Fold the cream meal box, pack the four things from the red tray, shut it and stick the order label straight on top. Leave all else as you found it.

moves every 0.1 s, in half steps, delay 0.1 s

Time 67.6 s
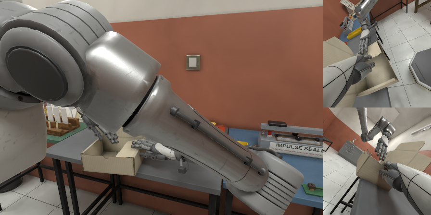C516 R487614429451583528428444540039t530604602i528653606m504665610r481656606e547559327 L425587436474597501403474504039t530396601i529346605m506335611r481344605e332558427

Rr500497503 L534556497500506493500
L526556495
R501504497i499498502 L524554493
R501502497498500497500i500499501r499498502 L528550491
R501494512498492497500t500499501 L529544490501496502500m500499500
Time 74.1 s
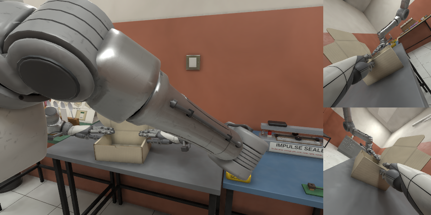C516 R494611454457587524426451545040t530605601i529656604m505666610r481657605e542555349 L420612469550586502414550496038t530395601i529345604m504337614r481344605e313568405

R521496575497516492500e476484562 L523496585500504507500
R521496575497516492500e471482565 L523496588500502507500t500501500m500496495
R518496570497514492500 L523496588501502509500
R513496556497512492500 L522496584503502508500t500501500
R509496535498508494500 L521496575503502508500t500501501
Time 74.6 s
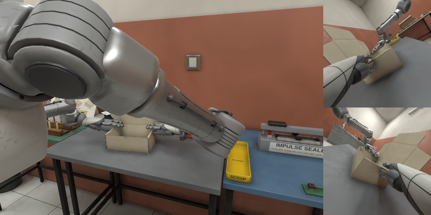C516 R500611474465590527430456557040t530605601i529656604m505666610r481657605e536550364 L426611494545589500411545499038t530396601i529345604m504338615r481344605e332562423

R503496515t500499501 L517496558502502506500t499502503
L510496537501502504500m500501500
R498498497502502499500 L504498514t500501502
Lt500499499m500496495
L499498498t501497497m500494492
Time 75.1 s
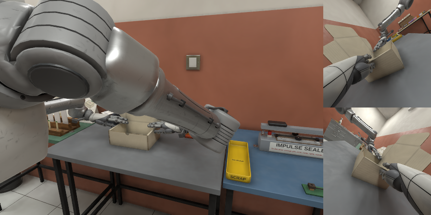C516 R501611477467590528431457559040t530604601i529656604m505666610r481657605e534549368 L429611505543590499410543501039t530398604i529345604m505340617r481344605e347555433

Lt501497496m500494492
Lt501497496m500496495
Lm500501500
Lm500498497
R504492492 L492490496501498502500t501497497
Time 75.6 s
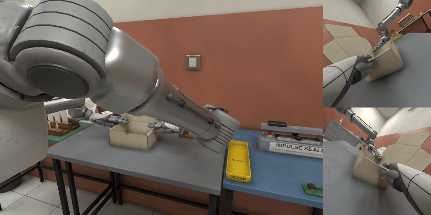C516 R501611477467590528431457559041t530604601i529656604m505666610r481657605e534549368 L429611505542591499409542501038t530396601i529345604m505339616r481344605e347555433

R521472477499500498500 L467472493
R541452461497502495500t500501499 L437452492501494504500m500495494
R563440446494506492500e565452450 L411440492499490510500t500501501m500496495e408474489
R576434447491510487500 L401434484499486513500t499502502
R577424475491512479500 L414430457499482510500m500496495
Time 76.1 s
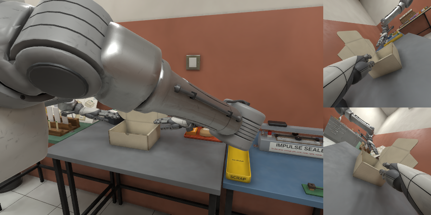C516 R512601469473593526431463562040t530605601i529656604m505666610r481657605e545543359 L413600504537593502407537496036t531394599i529345604m505337614r481344605e331553430

R571414506492514474500 L431430428497478507500
R567408528493512468500 L443430411498476504500
R562408538495512467500 L450430403498476501500m500498497
R562408543495512467500e499424542 L454428401498476501500m500498497
R553420537496510469500 L455428400498478501500
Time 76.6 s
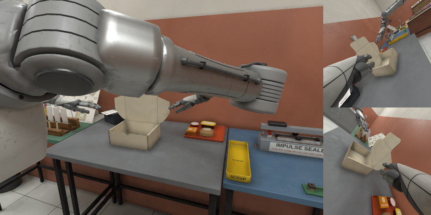C516 R533578473501598521433485573040t531605601i529656604m505666610r481657605e554522358 L396581483531595509409532475038t530395601i529345604m505336613r481344605e298543414

R529454519498506482500 L456428402498478501500
R509486503 L462438415498480501500
L480464448498488501500
R501500497502500499500
hold
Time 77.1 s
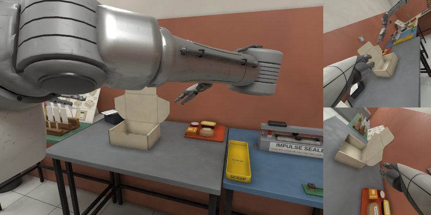C516 R539569477513597519434494575040t531605601i529656604m505666610r481657605e554513363 L387566463528595513414531460038t530395601i529345604m505336613r481344605e280533397

R500500500
hold
hold
R499496496 L498496494
hold
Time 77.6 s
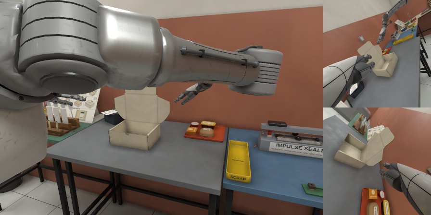C516 R539569477513597520434494575040t531605601i529656604m505666610r481657605e554513363 L387567464528595513414530460038t530395601i529345604m505336613r481344605e280533397

R501498497
hold
hold
Ri501500500 L499498496
Rt499496504i500497503m500499501
Rt494474522i499487513m501491508r501497503
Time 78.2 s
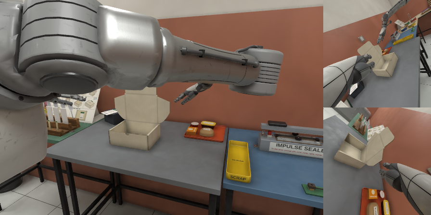C516 R539569477513597520434494575040t531605601i529656604m505666610r481657605e554513363 L387567464528595513414530460038t530395601i529345604m505336613r481344605e279532397

Rt487438535i497478519m501474518r503488512
Rt482404529i497472520m502465519r506471521
Rt485416512i498475514m501466515r506469519
Ri499483508m501476508r504476511
Rt496474495m500484503r502484506
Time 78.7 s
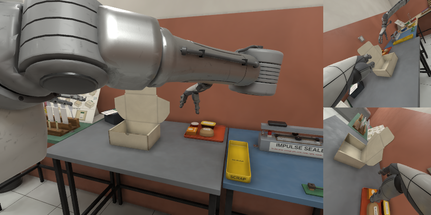C516 R539569477513597520434494575094t512515638i526621631m506629632r487630626e554513363 L387567464528595513414530460038t530395601i529345604m505336613r481344605e279532397

Rm500491501
Lm500498497
Lt499504504i500503503
Rr500499500 Lt494526522i499511512m501508506r501503503
Lt487562535i497526523m501524516r503512511
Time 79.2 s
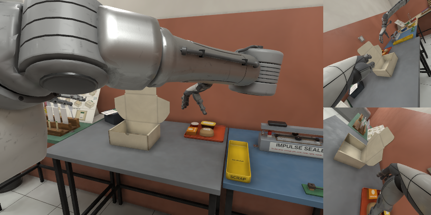C516 R539569477513597520434494575104t509490633i525613635m506613635r489614632e554513363 L387567464528595513414530460038t530396601i529346605m505337614r481344605e279532397

Lt482596528i497536525m502541519r506522517
Lt485584512i498527516m501538513r506527518
Li499518508m501524505r505530514
Lt496525495i499507503m500510501r502521508
hold
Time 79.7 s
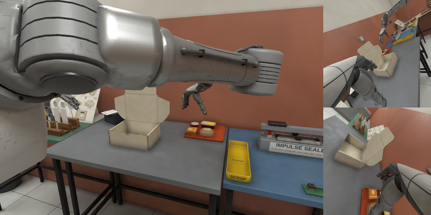C516 R539569477513597520434494575104t509489633i525613635m506613635r489613631e554513363 L387567464528595513414530460099t510499636i526384633m506384635r488375628e279532397

hold
R501504497 L499504498
R501518497e497520507 L499518498e506528501
R499534498e497536507 L501534497e506544501
R499544498e496546505 L501542497e504548502
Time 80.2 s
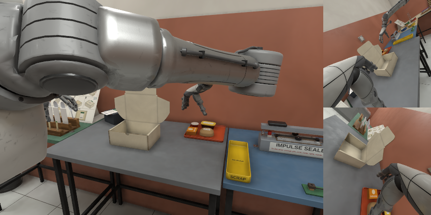C516 R539571477513597520434494575104t509489633i525613635m506613635r489613631e554514363 L386569464528595513414530460103t509510633i525388635m506387635r488386631e280535396

R501542497e496544505 L502542499e504544502
R501536497e496540505 L501536497e502540503
R498522497e499530506 L501522497e502530506
Re499514506
R501496497
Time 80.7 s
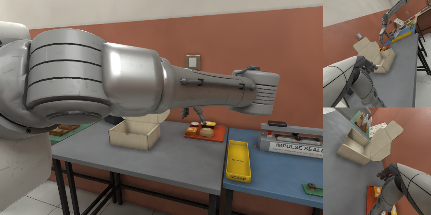C516 R539582477513597520434494575104t509489633i525613635m506613635r489613631e554525363 L387579464528595513414530460103t509510633i525388635m506387635r488386631e280546396

hold
hold
hold
B502500500
B509499500
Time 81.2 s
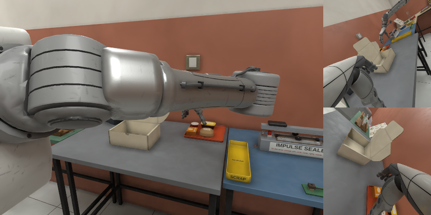C516 R539582477513597520434494575104t509489633i525613635m506613635r489613631e554525363 L387579464528595513414530460103t509510633i525388635m506387635r488386631e280546396

B520498500
B530498500
R503506505 B538498500
B545497500
B549497500
